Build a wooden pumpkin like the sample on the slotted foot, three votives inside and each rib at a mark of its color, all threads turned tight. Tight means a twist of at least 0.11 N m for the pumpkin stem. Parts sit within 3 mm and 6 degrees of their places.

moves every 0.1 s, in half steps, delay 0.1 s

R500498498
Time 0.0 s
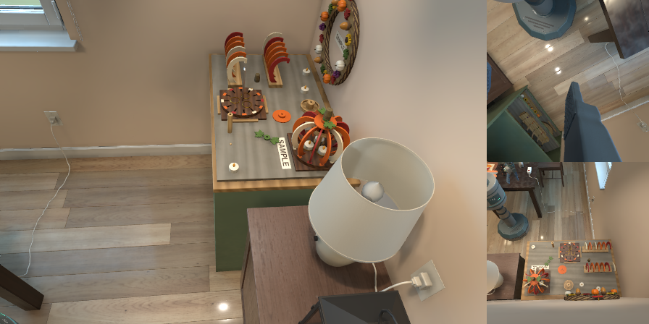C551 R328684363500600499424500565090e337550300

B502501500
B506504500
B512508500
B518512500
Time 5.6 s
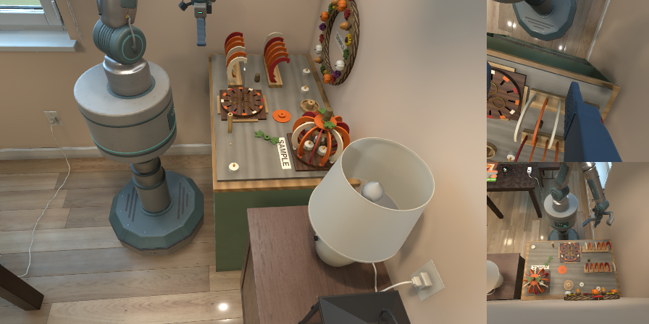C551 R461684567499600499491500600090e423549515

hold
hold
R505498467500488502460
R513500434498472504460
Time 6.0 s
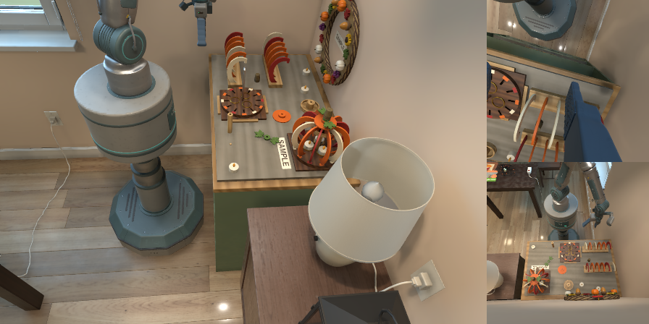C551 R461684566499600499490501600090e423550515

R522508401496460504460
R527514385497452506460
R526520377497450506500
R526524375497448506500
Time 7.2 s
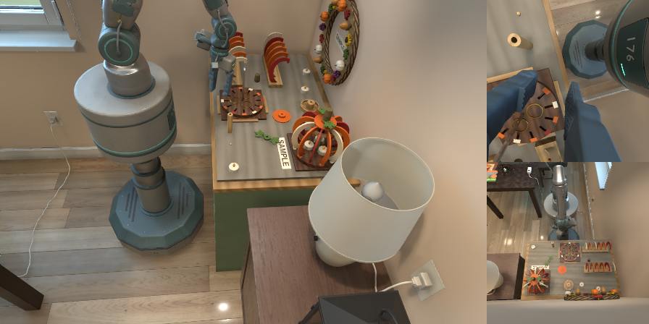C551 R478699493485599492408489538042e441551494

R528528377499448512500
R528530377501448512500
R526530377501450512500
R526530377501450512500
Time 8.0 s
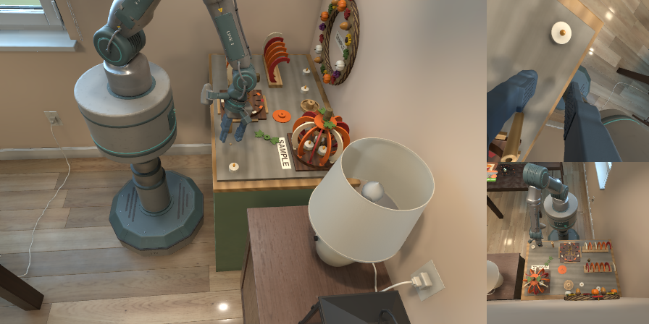C551 R491713441476596485411472465042e463566468

R520528416501466508500
R512524442501476506500
R505514473498486504500
R501502492
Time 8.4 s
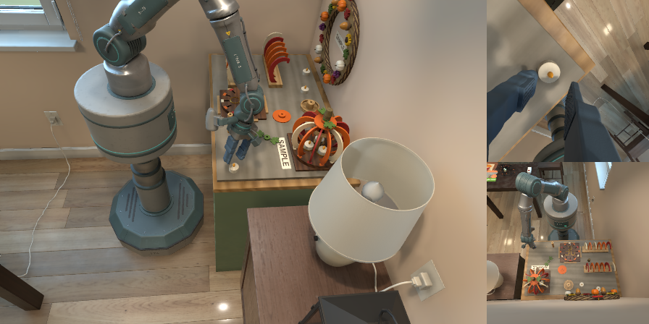C551 R495719425473595483423468445042e469574457

hold
hold
hold
hold
hold
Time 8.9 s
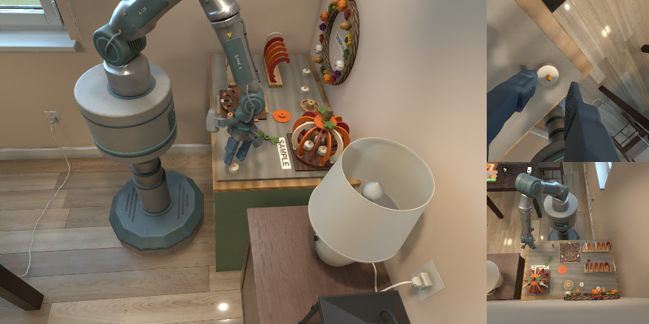C551 R495719425473595481423467445042e470575456

R498496502
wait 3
R497498506
R497498510
R497502508
R498506504
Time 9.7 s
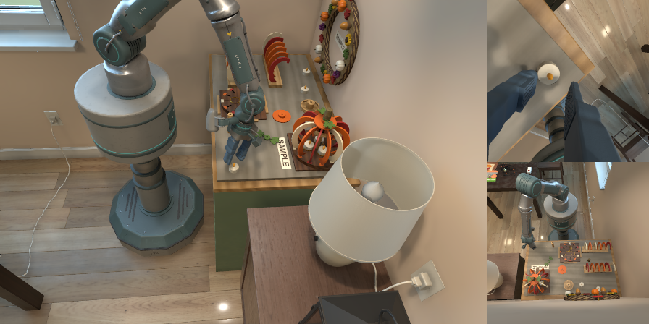C551 R495719426473595481423467445042e470575457

R498514502
R498520502
R498526502
R498528502
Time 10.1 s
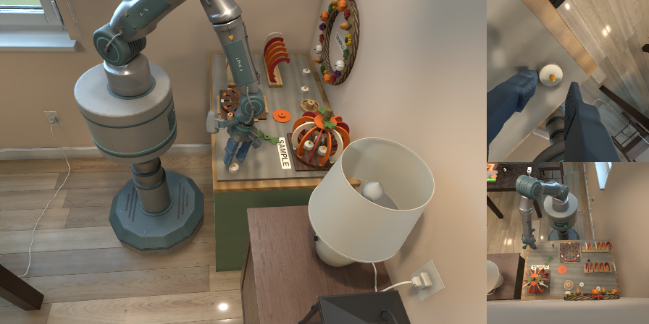C551 R495722426473594481423467445042e471577456

R498524502
R498518502
R498510502
R500504502
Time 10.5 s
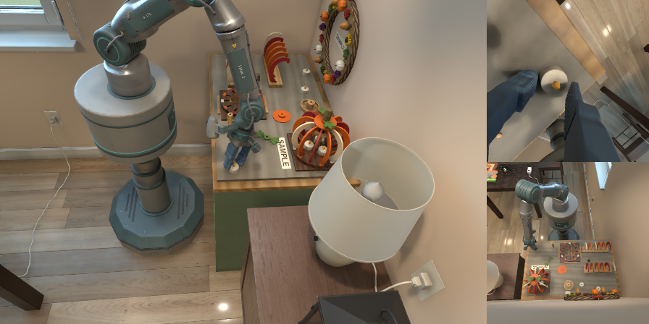C551 R495728426473594481423467445042e475581455

hold
R500500502500500498460
R498498502500500498460
R498498502500500500460
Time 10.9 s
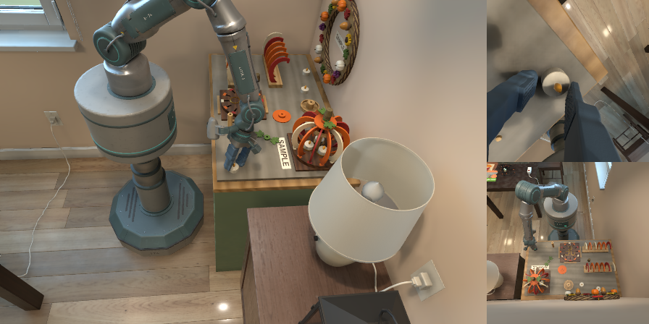C551 R495729426474595481423468445042e475582455

R498498502500500500463
hold
hold
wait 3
R496476504
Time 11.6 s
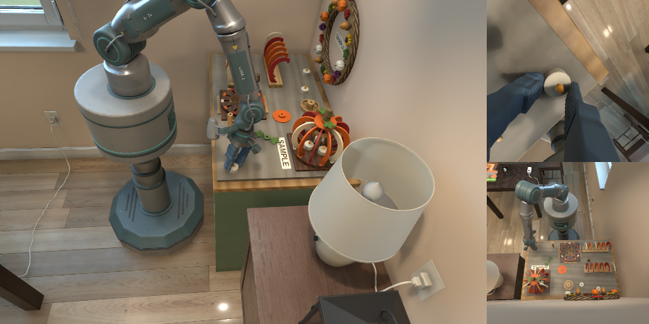C551 R495729426474595481423468445034e475582455

R497454514500496500500
R500440542502486500500
R501438572502476498500
R501436594502468498500
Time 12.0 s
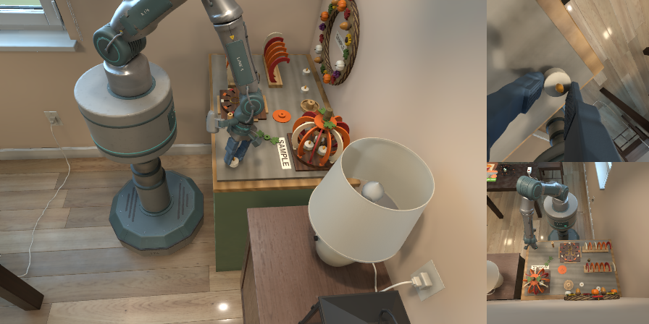C551 R495721430475595481426468441034e471576459

R503434604504466498500
R503436606504464500500
R503438606504464500500
R503438608502464500500
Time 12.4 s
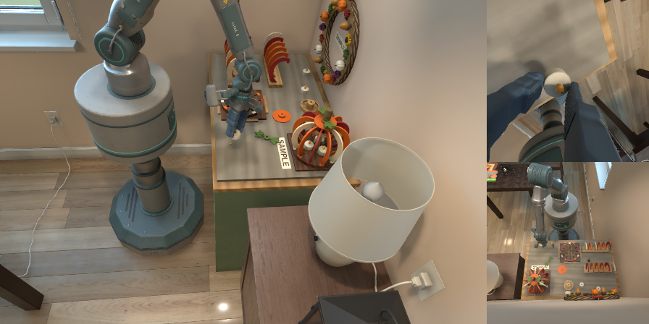C551 R496708451482595476442470424034e462563476

R503438610502462498500
R503440610502462500500
R503442610500462500500
R503442610498462500500
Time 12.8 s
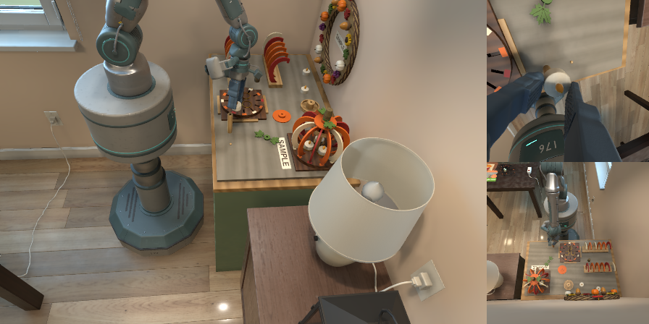C551 R496695474490596472465471411034e449555490

R501444610498462502500
R503446610498462502500
R503452606498464502500
R503466588498470502500
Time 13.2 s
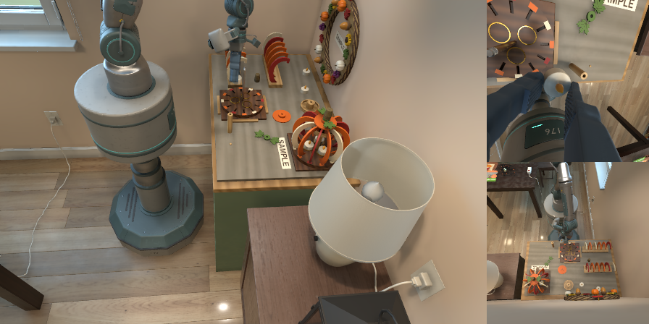C551 R497683498498595468492468406034e439551499

R503488566498478502500
R502530536500488500500
R499572512
R500602500
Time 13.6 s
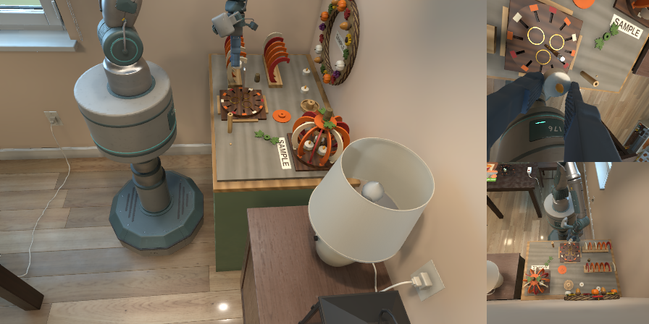C551 R497682512503594466508466406034e438552505

R498614498
R498616498
R496608498502498500500
R496584498
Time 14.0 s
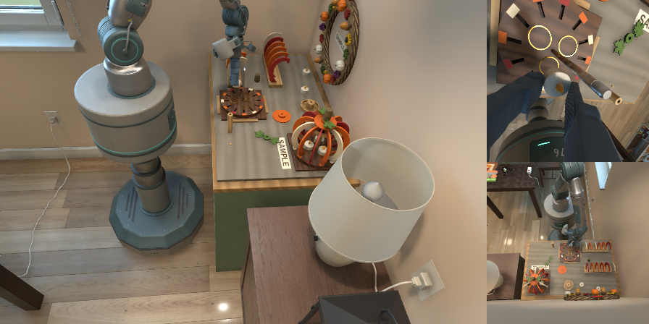C551 R498706512503594466508466406034e455562514

R496558498
R496528498
hold
hold
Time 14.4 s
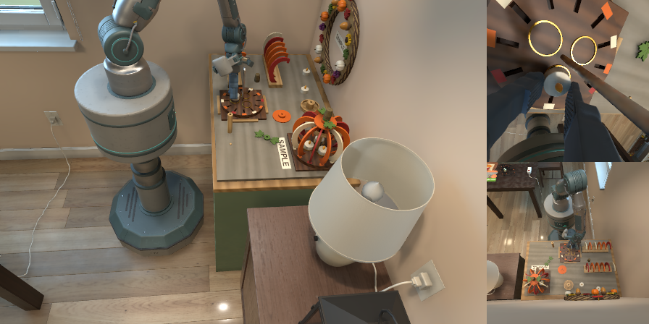C551 R497720512503594467509467406033e465570518

hold
R500498498
hold
R500498496
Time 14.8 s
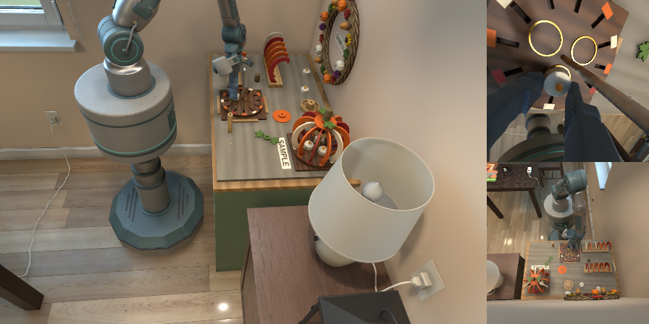C551 R497719512503594467509467406033e465570518

hold
R500498496
hold
hold
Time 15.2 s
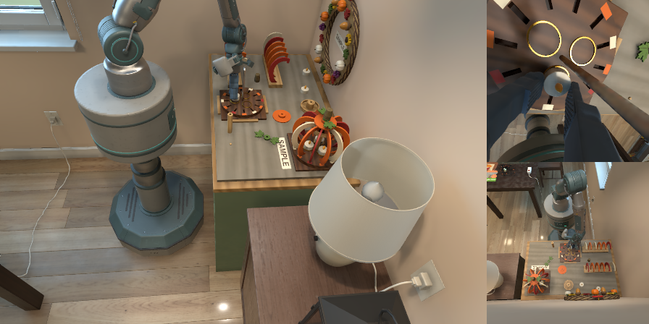C551 R498720512503594467509467406033e465570518

hold
R495498494508500503500
R495500490517500506500
hold
R498498496504500502500
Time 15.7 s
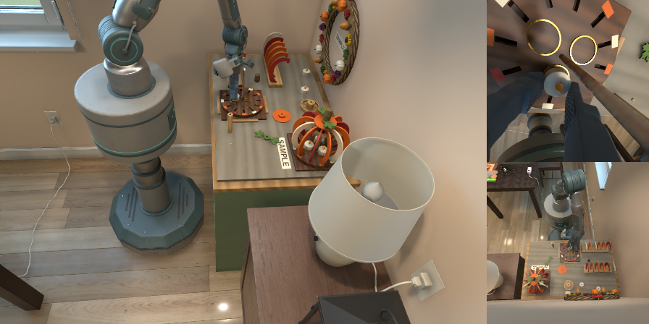C551 R497720511501596472510472404033e465570515

hold
R498498500
hold
hold
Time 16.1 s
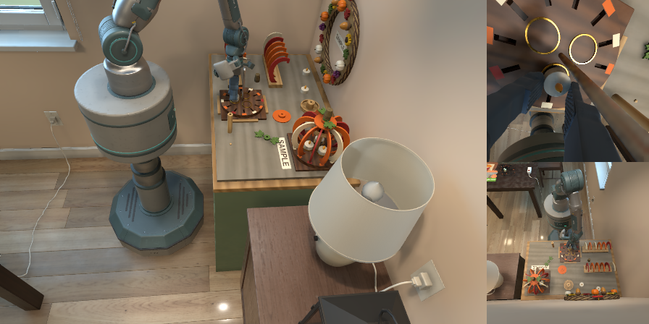C551 R497720511500597474510474404033e465569514

hold
hold
R496498498
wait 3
R500498500500500498500
R502498500497500494500
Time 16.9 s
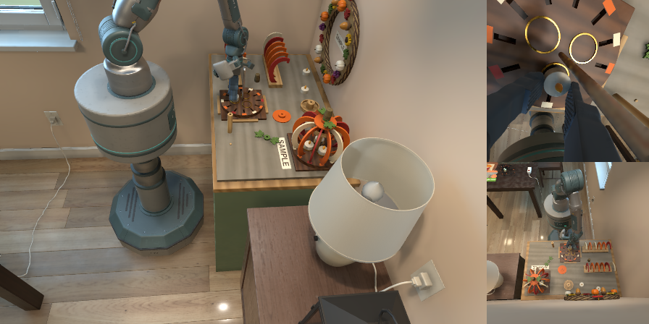C551 R497720511500597474510474404033e465569514

hold
hold
R498502498
R498504498
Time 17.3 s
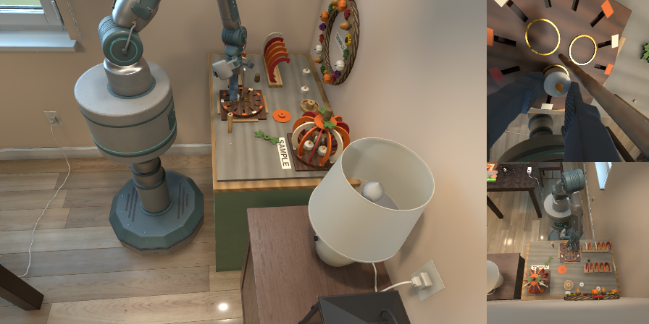C551 R497720511502596473509473404033e465569515

R500506500
R500506500
R498504498
hold
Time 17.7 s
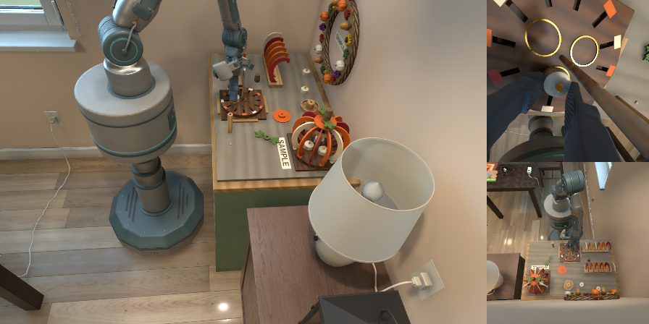C551 R498722511502596473510473404033e466571515

hold
hold
R498500498500500500510
R498498498500500500506
hold
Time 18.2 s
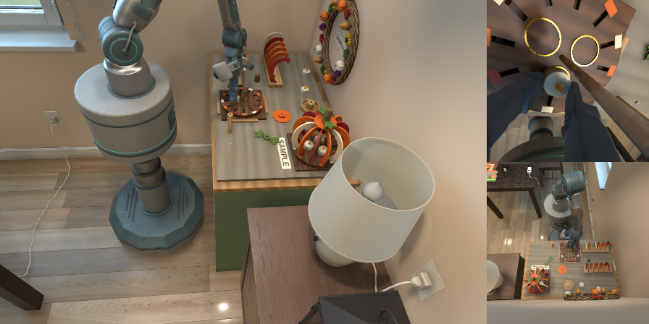C551 R497722511502596473509473404034e466571516

hold
hold
R500496496
R499478494
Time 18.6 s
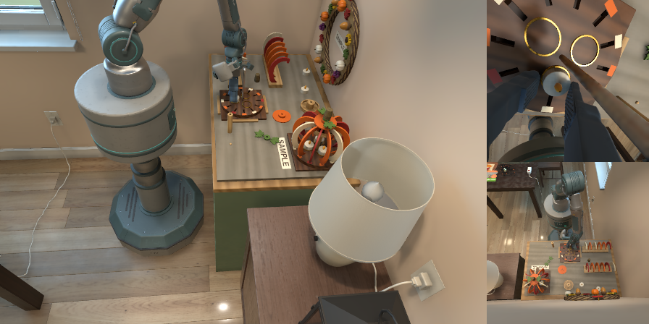C551 R497722511502596473510473404040e466571516

R498452496
R498422498500500498500
R498398498
R498384498
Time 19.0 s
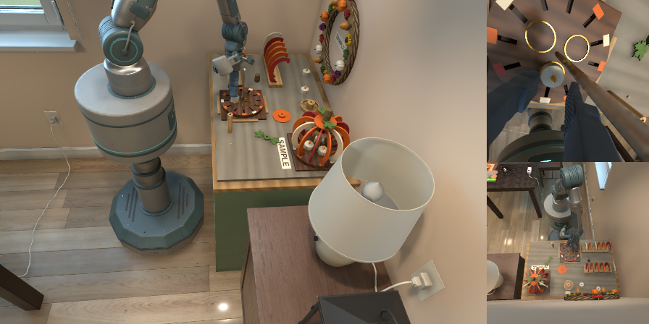C551 R498713511503596473509473404040e459564512

R498382498
R498390498
R498406498
R514430503498500500500
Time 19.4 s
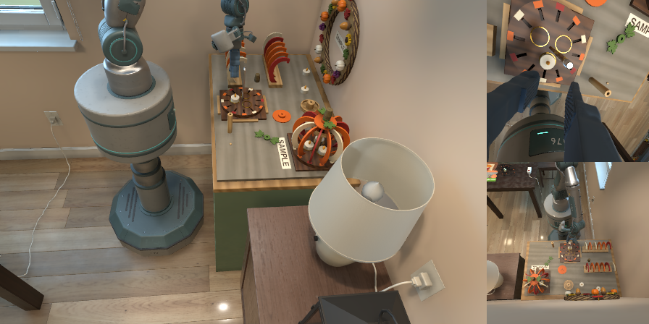C551 R497689511503596473509473404040e441552504

R541458512498498498500
R573482525500496498503
R596498535502494496500
R608504537501494494500
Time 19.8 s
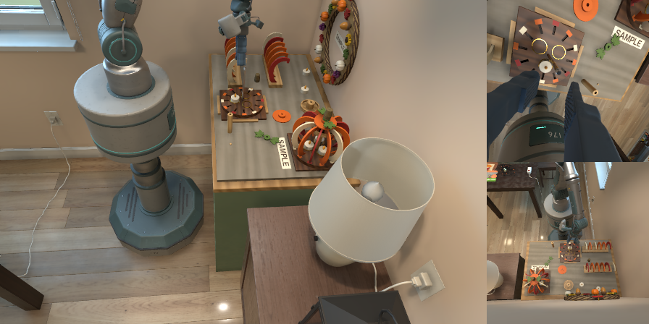C551 R506678514504596473511473404040e440552504

R610510539503494492500
R610516539503492492500
R610520539501492492500
R610526539501492492500
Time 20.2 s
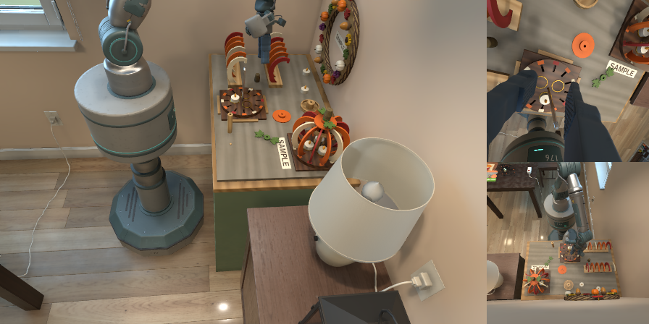C551 R530681522509596475514474405043e455560510

R609534539503492490500
R606540536503494490500
R602548534501494492500
R596560533501494492500
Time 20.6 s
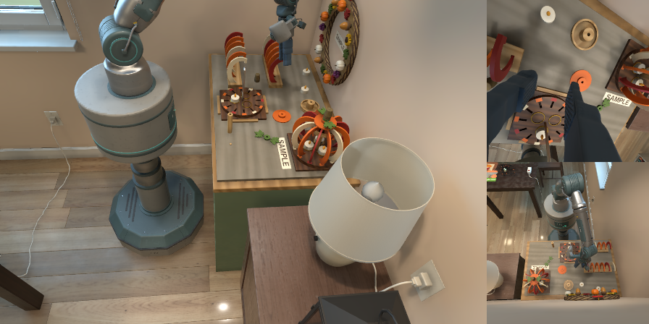C551 R553688531515596476518474405043e470574516

R590572531503494492500
R575580525503494492500
R556590518501494494500
R535584512
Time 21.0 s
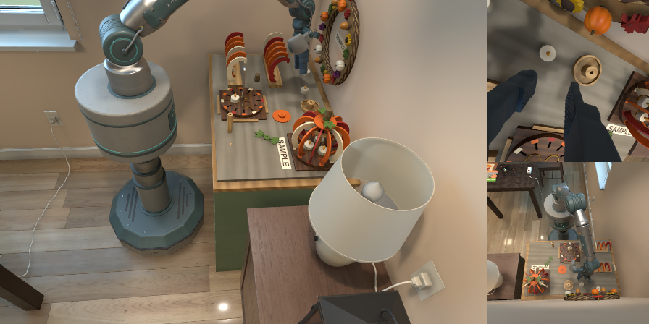C551 R573703538519596478520474406043e484593521

R519568506502498496500
R506540499
R500516496
hold
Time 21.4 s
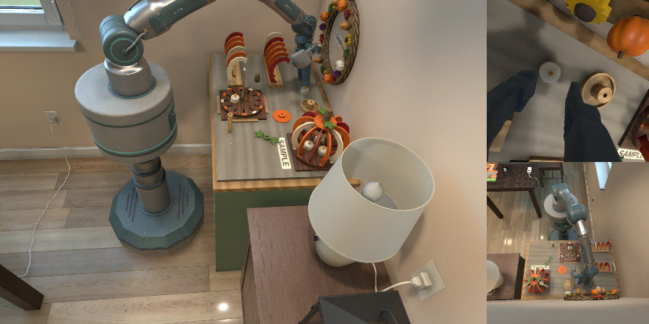C551 R578718540521595478521474406043e490605523

hold
R498502502
R498506504
R498514502
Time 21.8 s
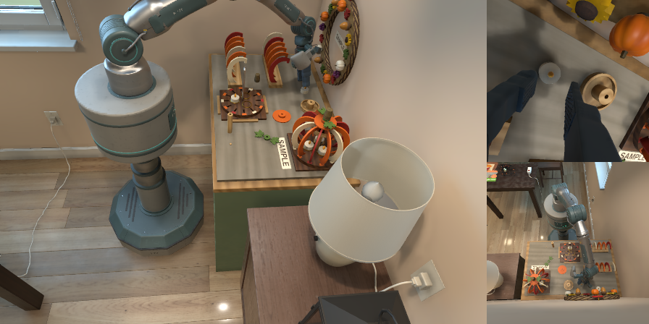C551 R578719540521595479521474406043e490606523

R500520500
R502528500
R504530500
R504526500
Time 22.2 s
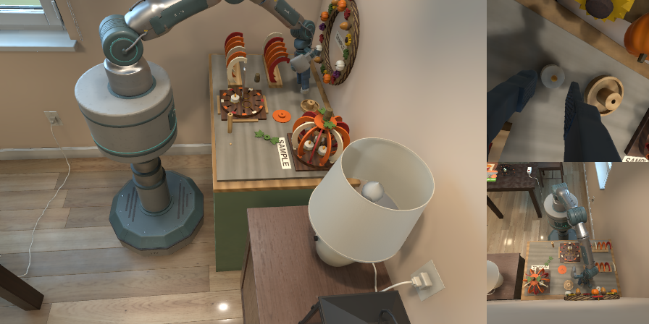C551 R579724541521595479521474406043e491610524

R502520498
R500510500
R498504500
hold
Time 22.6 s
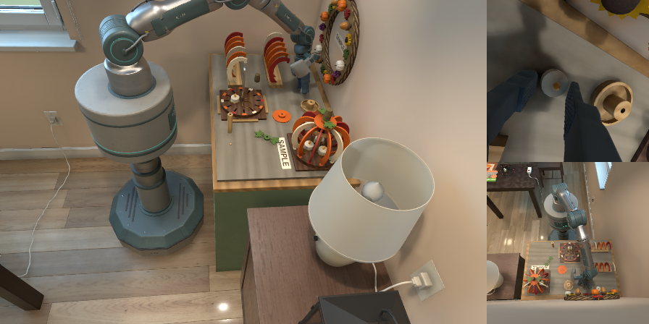C551 R580729541521595479521474406043e493614524

R496498500500500500460
R496498500500500500460
R498498498500500500460
R498496498500500500490
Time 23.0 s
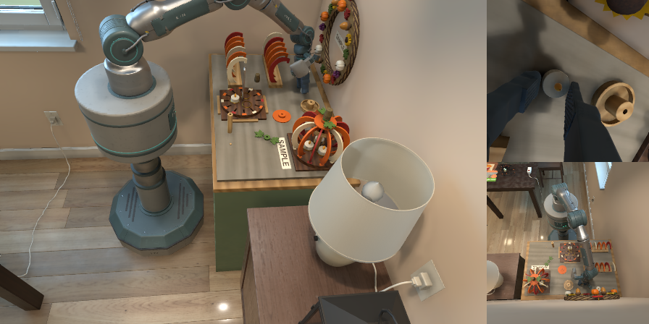C551 R579729542521595478521474406034e493614525

R498496498500500500490
R498496498500500500490
hold
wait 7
R494464497502502500500
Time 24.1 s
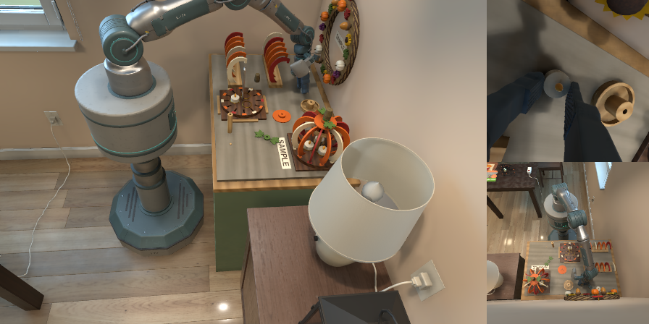C551 R579729542521595478522474406034e493614525

R485430495502506500500
R469402491504516500500
R450394487506528501500
R434392483506540503500
